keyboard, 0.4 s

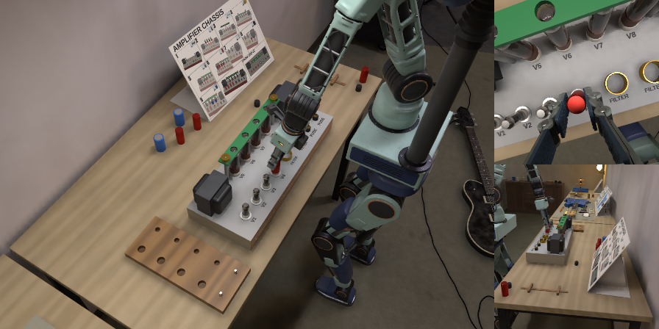R 82 1086 867, -20 97 14, 56 -1 83, 26. Base. Camera 2040, 0 79 62, 100 0 0

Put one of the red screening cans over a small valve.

> a1 f13 x8
